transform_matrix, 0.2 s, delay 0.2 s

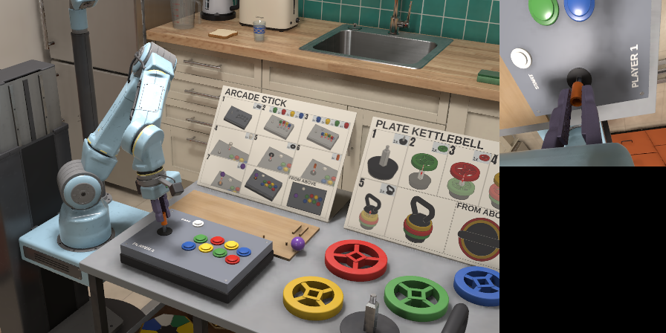R 438 -116 103, 21 -1 -98, -4 -100 0, 13. Camera 1314 -1195 912, -45 77 -44, 86 51 1
matrix: 0.977 -0.040 0.210 0.438 -0.040 -0.999 -0.007 -0.116 0.210 -0.001 -0.978 0.103; gripper: 0.013

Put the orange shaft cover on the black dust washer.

matrix: 0.978 -0.040 0.205 0.438 -0.039 -0.999 -0.011 -0.115 0.205 0.002 -0.979 0.085; gripper: 0.008
